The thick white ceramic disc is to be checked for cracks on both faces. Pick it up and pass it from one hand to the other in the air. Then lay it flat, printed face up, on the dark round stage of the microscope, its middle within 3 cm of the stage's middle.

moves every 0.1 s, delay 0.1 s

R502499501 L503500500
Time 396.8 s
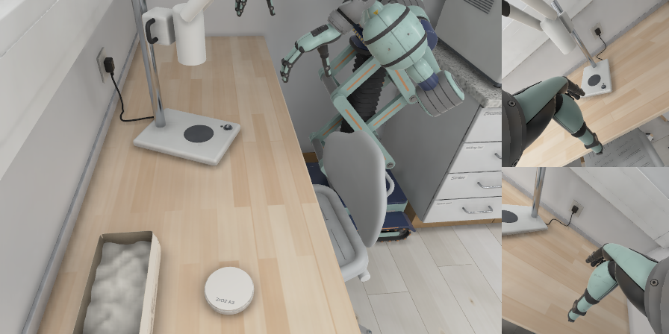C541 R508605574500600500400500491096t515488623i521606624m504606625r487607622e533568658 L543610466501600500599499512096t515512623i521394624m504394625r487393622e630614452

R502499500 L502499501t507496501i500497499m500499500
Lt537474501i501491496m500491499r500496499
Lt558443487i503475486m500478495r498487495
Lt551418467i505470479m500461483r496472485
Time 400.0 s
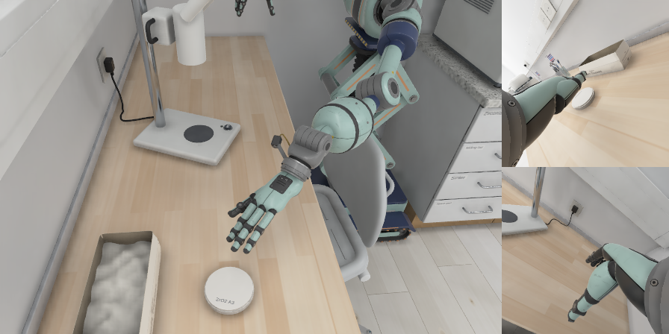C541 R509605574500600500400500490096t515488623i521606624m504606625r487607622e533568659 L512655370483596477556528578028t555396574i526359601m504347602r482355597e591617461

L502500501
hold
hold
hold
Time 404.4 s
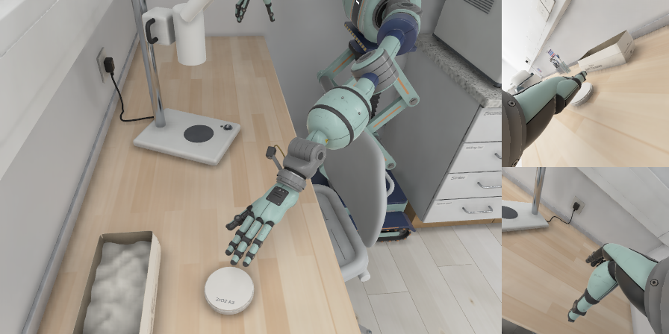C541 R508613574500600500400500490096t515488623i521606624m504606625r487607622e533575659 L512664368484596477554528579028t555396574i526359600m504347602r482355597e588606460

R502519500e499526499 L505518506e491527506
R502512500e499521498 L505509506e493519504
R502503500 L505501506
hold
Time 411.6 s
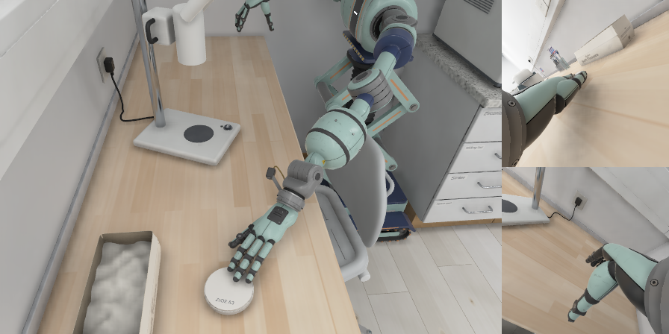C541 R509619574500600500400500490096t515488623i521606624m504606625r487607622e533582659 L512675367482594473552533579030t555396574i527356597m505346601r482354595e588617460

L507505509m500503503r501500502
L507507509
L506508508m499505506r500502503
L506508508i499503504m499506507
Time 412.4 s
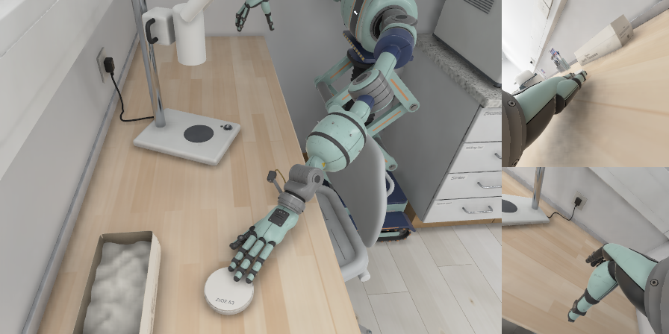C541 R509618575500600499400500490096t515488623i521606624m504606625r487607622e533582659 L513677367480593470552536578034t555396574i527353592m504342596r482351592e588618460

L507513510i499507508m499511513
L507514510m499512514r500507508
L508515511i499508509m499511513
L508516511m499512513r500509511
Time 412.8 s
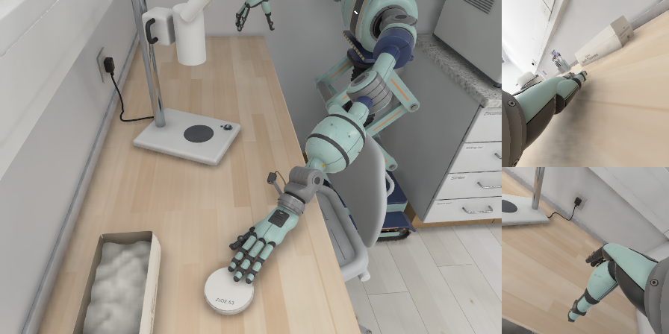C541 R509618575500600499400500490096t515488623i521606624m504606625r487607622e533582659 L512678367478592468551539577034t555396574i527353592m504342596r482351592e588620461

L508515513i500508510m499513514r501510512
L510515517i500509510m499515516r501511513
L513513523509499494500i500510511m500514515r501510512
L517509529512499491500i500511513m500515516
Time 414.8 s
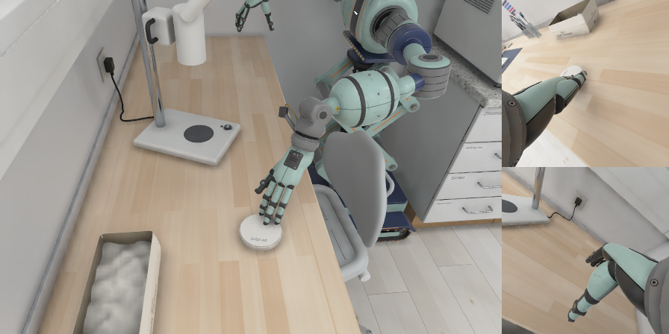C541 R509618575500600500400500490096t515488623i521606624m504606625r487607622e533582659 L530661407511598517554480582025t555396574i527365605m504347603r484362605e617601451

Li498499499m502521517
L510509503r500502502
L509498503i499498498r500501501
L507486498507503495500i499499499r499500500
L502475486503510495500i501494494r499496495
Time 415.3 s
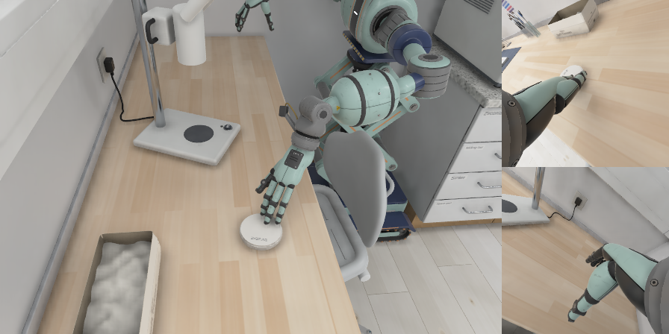C541 R508619574500600500400500490096t515488623i521606624m504606625r487607622e533582659 L531659407513597519554477581023t555396574i526363604m506352608r484363606e616601451

L497472475499516496500i501494494m500513509r499494493
L491478470495521498500m499492494r499494493
L489490472491523499500m499482486r500496496
L486498477488523500500i500499499m499481485
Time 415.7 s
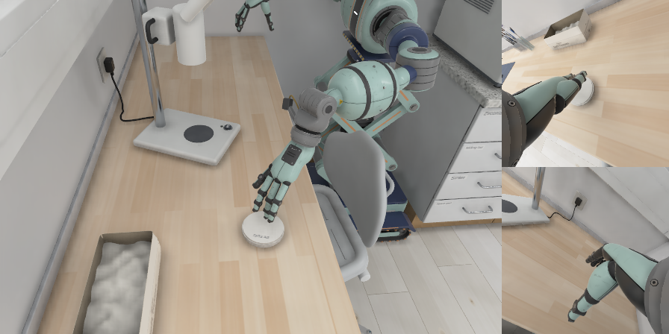C541 R508618574500600500400500490096t515488623i521606624m504606625r487607622e533582659 L528650396520597511571477566021t555396574i526357598m505363616r482357599e604597454

L484503482486522500500m499489490
L484505486484521500500m499495495
L485505489485519501500
L489504491488515501500
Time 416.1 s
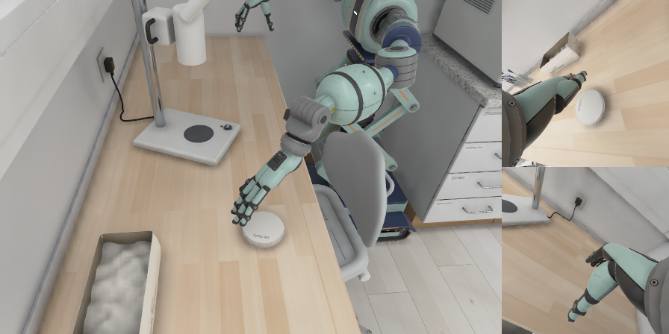C541 R508619574500600500400500490096t515488623i521606624m504606625r487607622e533582659 L520652386521597485589488544029t555396574i527357597m504347603r483356598e597599456

L494503495492511500500m500499498
Lm500498498
L503499502498501501500
L504498503499500501500
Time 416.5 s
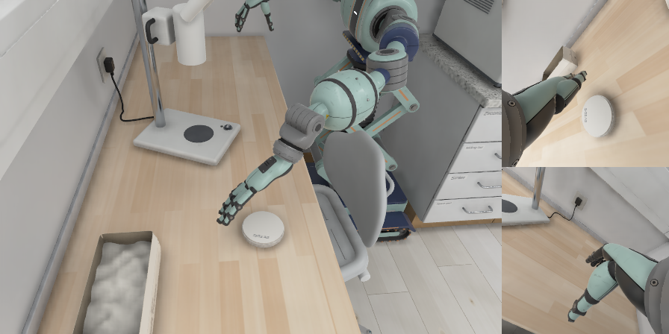C541 R508619574500600500400500490096t515488623i521606624m504606625r487607622e533582659 L517653383518595474594492533029t555396574i527357597m504346602r483356598e595601457

Lm500500499
Lm500501501
Lt502501501i500501501
Lt516514508i500507508m501505505r500505505
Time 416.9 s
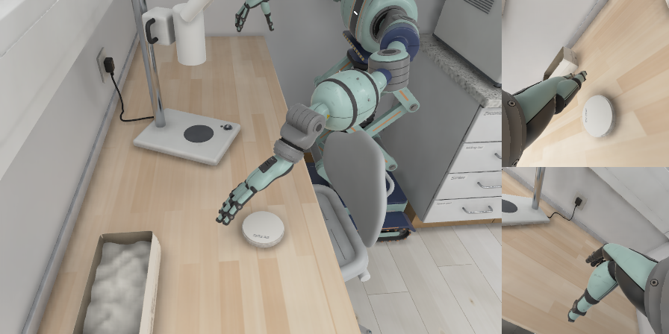C541 R508618574500600500400500490096t515488623i521606624m504606625r487607622e533582659 L517653383517595473594492533030t555396574i527357597m504346601r483356598e595601457

Lt523541526i499515515m501516514r501535521
Lt507570541i498529522m502532520r505583512
Lt467589543i498529519m502535518r507595471
Lt445578526m501531510r506566450
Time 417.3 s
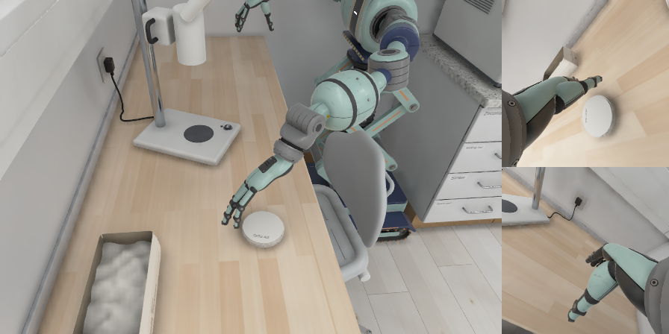C541 R508618574500600500400500490096t515488623i521606624m504606625r487607622e533582659 L517653383517595473594492533057t574446607i525378616m506370619r486417619e595601457

Li499511505
Lt473524498
Lr500500494
Lt493504498
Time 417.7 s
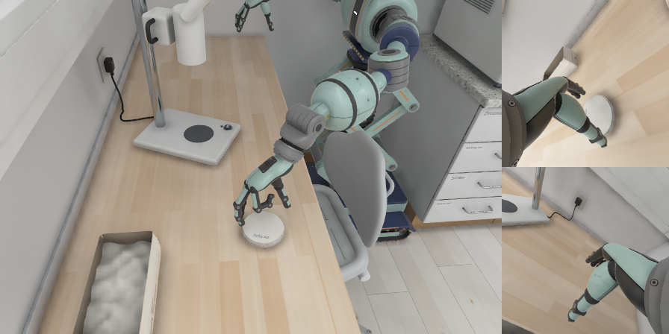C541 R508619574500600500400500490096t515488623i521606624m504606625r487607622e533582659 L517653383517595473594492533096t521510624i524394624m506393625r490461569e595601457

hold
Lt497500500
hold
hold
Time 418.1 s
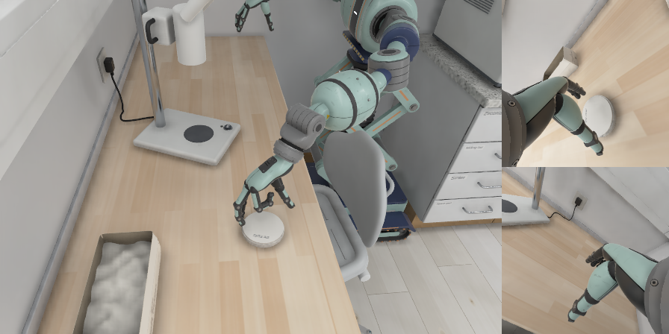C541 R508619574500600500400500490096t515488623i521606624m504606625r487607622e533582659 L517653383517595473594492533096t515512623i524394624m506393625r490460566e595601457

hold
L498512507499501504500
L493524510497503508500
L496524508498502507500
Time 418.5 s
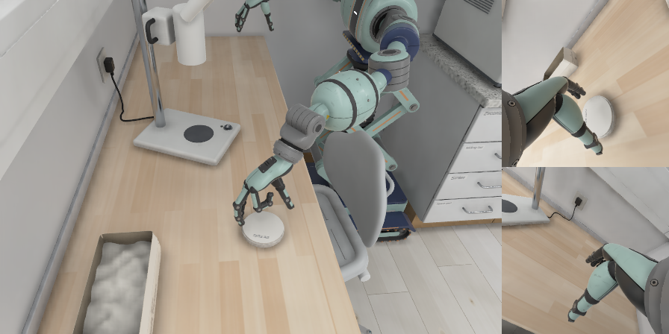C541 R508619574500600500400500490096t515488623i521606624m504606625r487607622e533582659 L515656384514595472595496532096t515512623i524394624m506393625r490460566e598603455

L500516505
L502507504
hold
hold
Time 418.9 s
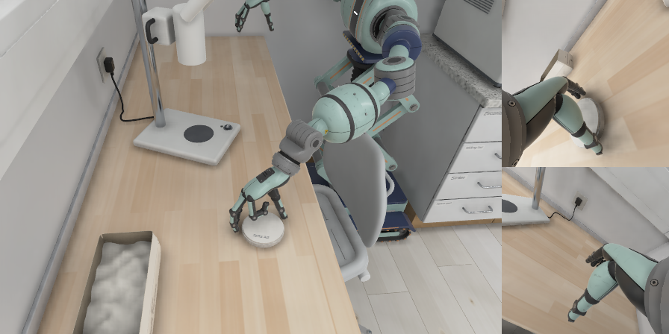C541 R508619574500600500400500490096t515488623i521606624m504606625r487607622e533582659 L513663385509595470595501531096t515512623i524394624m506393625r490460566e599605455

hold
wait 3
L504498502
hold
hold
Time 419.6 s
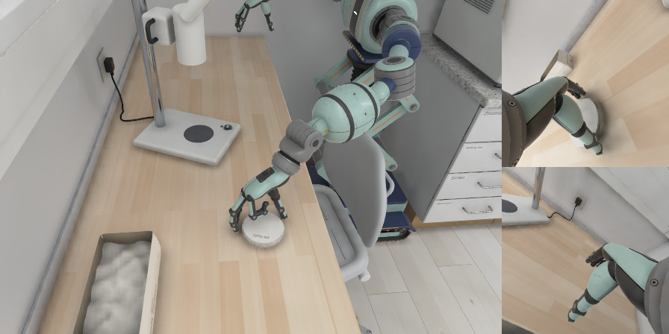C541 R508619574500600500400500490096t515488623i521606624m504606625r487607622e533582659 L514663385509595470595501531096t515512623i524394624m506393625r490460566e600605455

L502498503
hold
L503499503
L504502503
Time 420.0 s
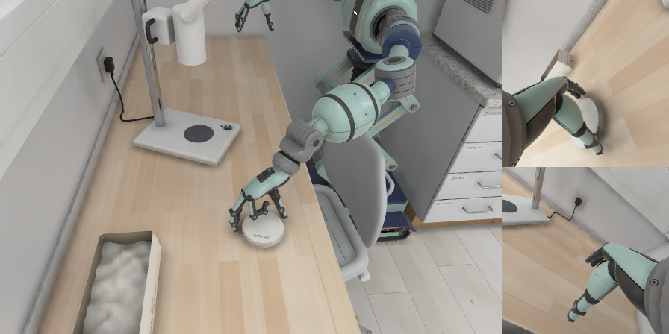C541 R508619574500600500400500490096t515488623i521606624m504606625r487607622e533582659 L514662385509595471595501531096t515512623i524394624m506393625r490460566e599605455

L504504503
L503504503
L503504502
L503504502
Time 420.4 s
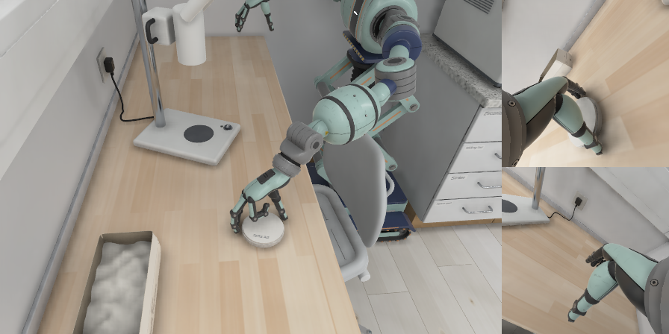C541 R508619574500600500400500490096t515488623i521606624m504606625r487607622e533582659 L514664385509595471595501531096t515512623i524394624m506393625r490460566e600605455

L503498503
R501500500 L503498502
hold
hold
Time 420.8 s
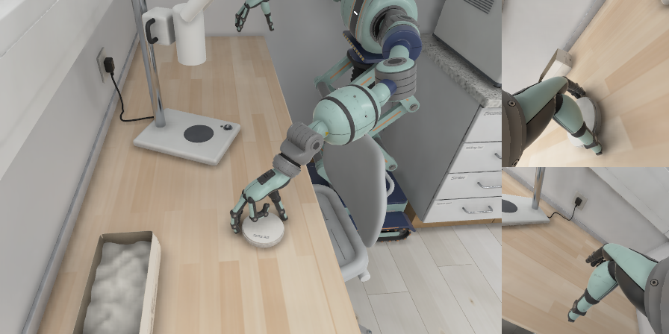C541 R508619574500600500400500490096t515488623i521606624m504606625r487607622e533582659 L514665385509595471595501531096t514512623i524394624m506393625r490460566e600605455

hold
hold
L504499499
L505498497
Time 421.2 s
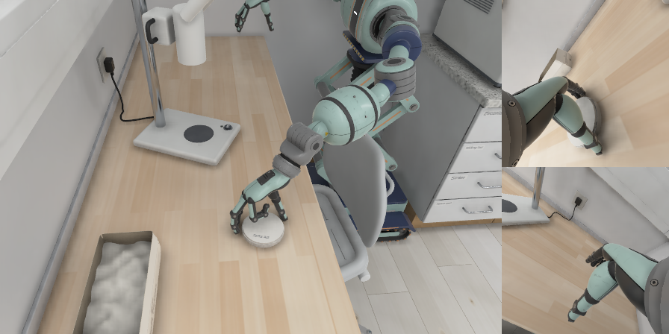C541 R508619574500600500400500490096t515488623i521606624m504606625r487607622e533582659 L514664385509595470595501531096t515512623i524394624m506393625r490460566e600605455

L505498496
L505498497t501498501i500506502m500503501
Lt500495501i500509501m500506500
L503499502t500492501m500509500
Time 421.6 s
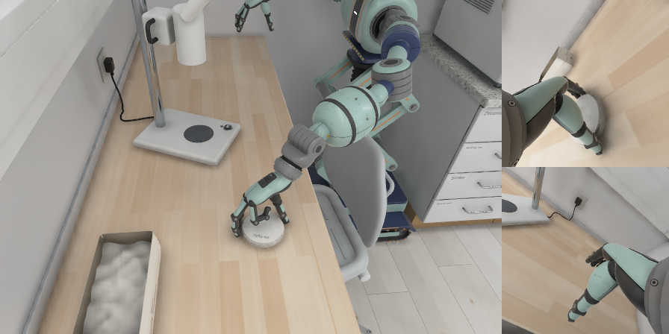C541 R508619574500600500400500490096t515488623i521606624m504606625r487607622e533582659 L515664382509595471595501531096t515511623i524396625m506395625r490460566e598606455

Lt500502500i500506501m500510500
Li500508500m500500501
Lt500488502i500507501m500504500
Lt500466503i500514502m500511500r500500497
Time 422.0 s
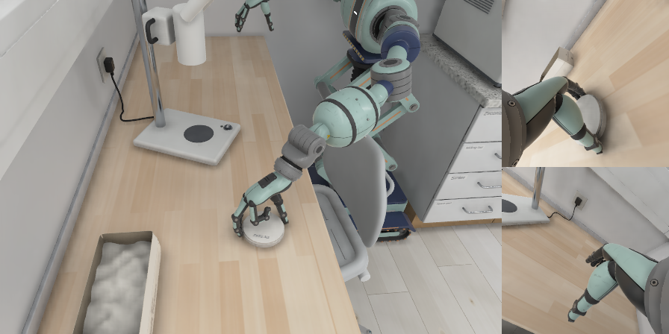C541 R508619574500600500400500490096t515488623i521606624m504606625r487607622e533582659 L514664382508595470595502531094t515510623i523402625m506400626r490460566e598606455

Lt501451500i499523502m500522499
Lt502451497i499528501m500526498r500500497
Lr500500497
Lr500500497
Lm500527498r500500497
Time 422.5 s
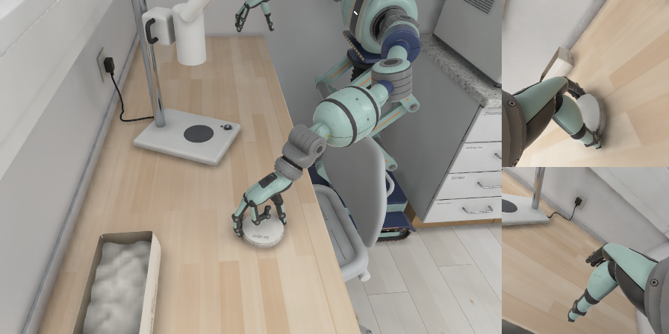C541 R508619575500600500400500490096t515488623i521606624m504606625r487607622e533582659 L515664382508595470595502531089t516505624i524402625m506400625r490460562e598606455

Lr500500497
L503499503500501499500
L503493505500502499500t501453497r500499497
L503484509500503499500
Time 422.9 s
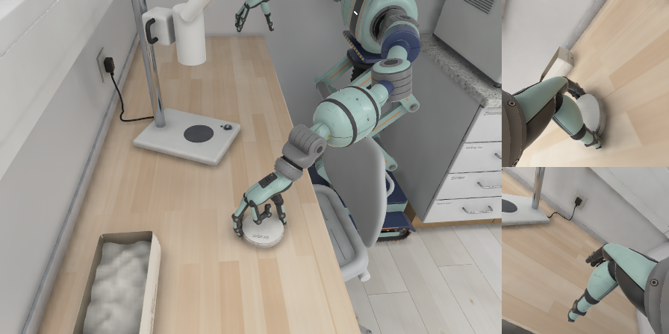C541 R508619574500600500400500490096t515488623i521606624m504606625r487607622e533582659 L515664382508595470595501530089t516505624i524402625m506399625r490460559e598606455

L502473515500506500500
L502467524499510500500m499527498r500499499
L501470537499516500500
L500478549500522500500
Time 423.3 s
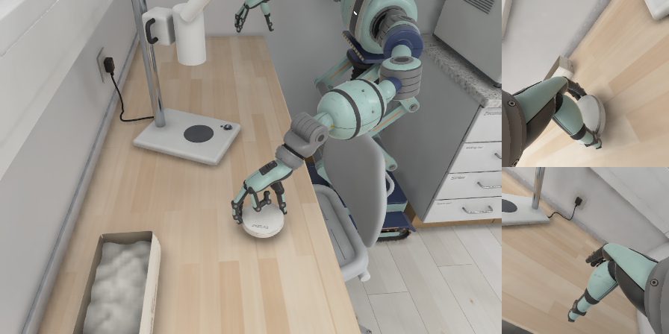C541 R508619574500600500400500490096t515488623i521606624m504606625r487607622e533582659 L514655389505595469598501519088t516505624i525404625m506400625r490459556e607603453

L500487555500525500500i497525500r500498499
L499492557500526500500
L499494557500527500500
L499494557501527500500
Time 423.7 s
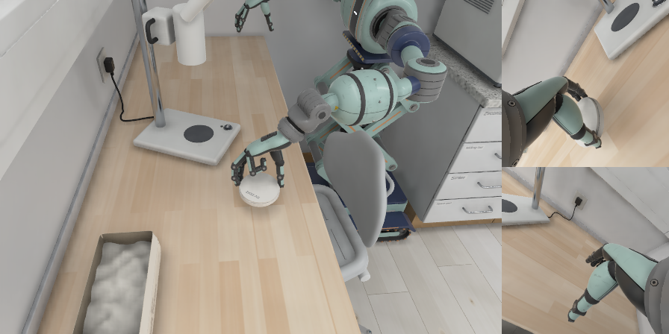C541 R508619574500600500400500490096t515488623i521606624m504606625r487607622e533582659 L512650411494595469599500483085t516504625i524406626m506401626r490457555e617604451

L499494557501526500500e494497502
L499494557501526500500e489496501
L499495556500527500500e487496502
L499496556500527500500e483495503
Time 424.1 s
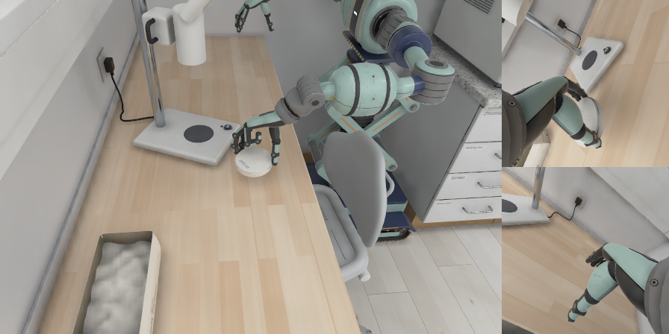C541 R508619574500600500400500490096t515488623i521606624m504606625r487607622e533582659 L511649434483595473585500448085t516504625i524406626m506401626r490456555e620604450

L499497556501526500500
L499497556501526500500
L499499557500527500500
L498500556500527500500
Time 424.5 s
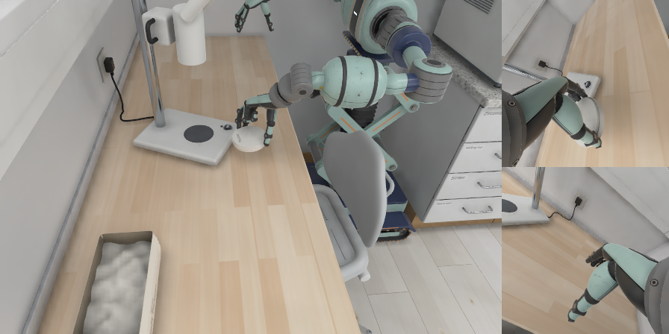C541 R508619574500600500400500490096t515488623i521606624m504606625r487607622e533582659 L509649458475595482560500420085t516504625i524406626m506401626r490456555e616603451

L498501555500526500500
L499502555501526500500e463493509
L499502555501526500500
L498502555500526501500
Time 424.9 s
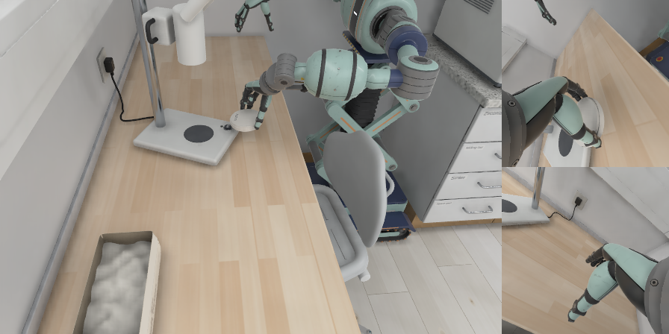C541 R508619574500600500400500490096t515488623i521606624m504606625r487607622e533582659 L507650481470595493525501403085t516504625i524406626m506401626r490456555e606601453

L498503555500526501500
L499503555500526500500
L498502554500526500500i496523500m501526498e451497522
L498504554500526500500e451498525
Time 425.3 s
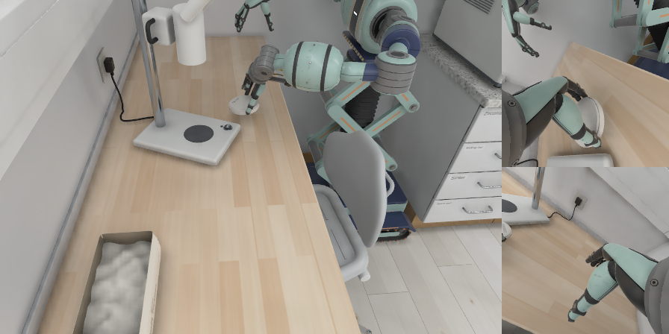C541 R508619574500600500400500490096t515488623i521606624m504606625r487607622e533582659 L505652504469595504487501401085t516504625i524406626m506401626r490456555e592601458

L499511550500524501500e454503526
L500519543500521500500e458510526
L501520529500514500500e466511522
L501515515500508501500e478510515
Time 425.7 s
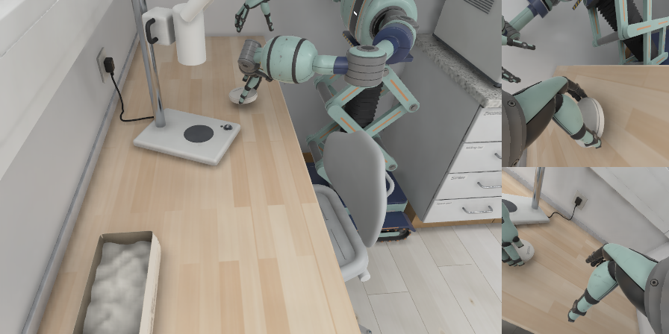C541 R508619574500600500400500490096t515488623i521606624m504606625r487607622e533582659 L504658524473595514456501410085t516504625i523406626m505401626r490456555e578602466

L503509505e486506510
hold
hold
hold
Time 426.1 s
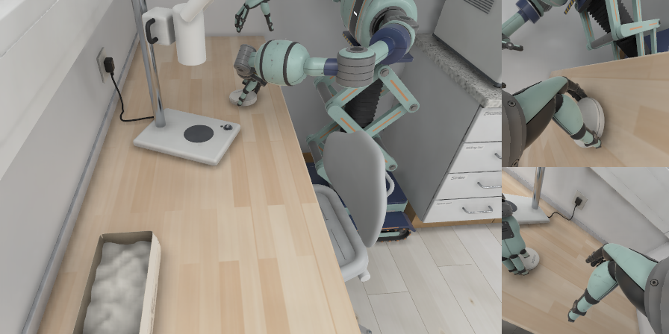C541 R508619574500600500400500490096t515488623i521606624m504606625r487607622e533582659 L504662526473595515452500412085t516504625i523406626m505401626r490456555e577603466

R502499500
hold
hold
L502499499
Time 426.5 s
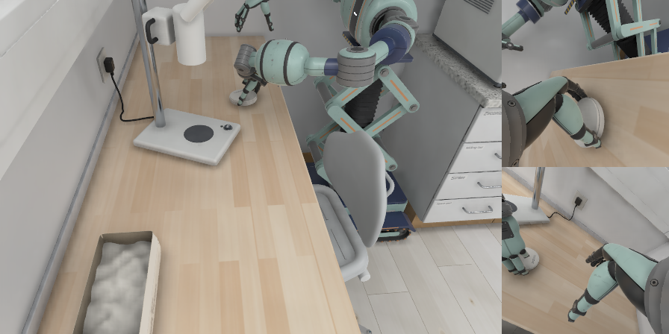C541 R508619574500600500400500490096t515488623i521606624m504606625r487607622e533582659 L504662526472595515452500412085t516504625i523406626m505401626r490456555e577603466

hold
hold
hold
L502499500
L502501500
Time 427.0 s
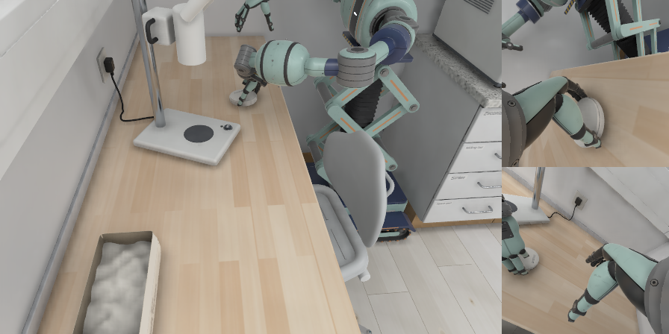C541 R508619574500600500400500490096t515488623i521606624m504606625r487607622e533582659 L504662526472595516452500412085t516504625i523406626m505401626r490456555e577603466

L502503500t500455497m502526498
L502504501
L502506501
L502498500
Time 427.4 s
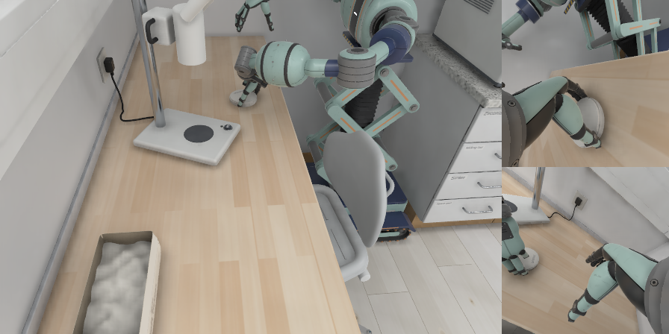C541 R509619574500600500400500490096t515488623i521606624m504606625r487607622e533582659 L504663526472595516452501412085t515504624i523406626m506402626r490456555e577604466

R501500501 L502497500
hold
hold
hold
